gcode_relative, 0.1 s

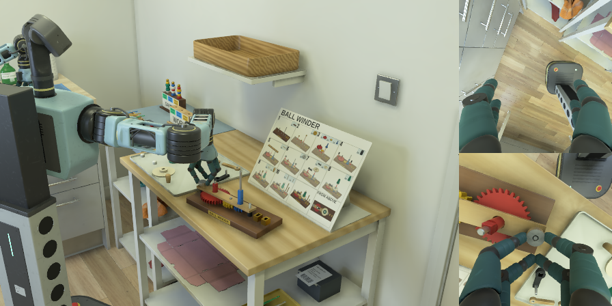R 330 -403 871, 0 0 -100, -4 100 0, 22, tips 19 -19 130, 19 19 131, -19 5 126, -19 -6 126. L 302 369 1047, 0 0 -100, 0 -100 0, 112, tips 19 66 131, 19 -66 131, -19 -66 131, -19 66 131. Base. Camera -960 -1182 1620, 81 43 -40, 47 -88 0

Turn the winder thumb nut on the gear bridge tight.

T1 G91 G1 X-1.3 Y-2.7 Z0.0 A0.1 B0.0 C-10.6 S6.6
T1 M100 (index) 0.0 -1.1 -1.0
T1 M100 (middle) 0.0 -1.1 -0.1
T1 M100 (ring) 0.0 1.1 -0.1
